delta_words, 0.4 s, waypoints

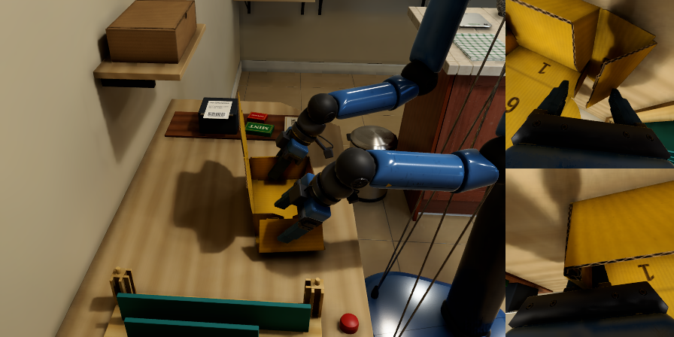R 55 727 1027, -53 85 -2, 5 1 -100, 14. L 66 677 768, -56 79 23, 5 31 -95, 76. Base. Camera 755, 0 57 82, 100 0 0

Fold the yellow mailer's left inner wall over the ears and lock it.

R down 4 tipleft 1 close 2 L left 2 up 25 near 9 tipaway 0 close 1 B500500500
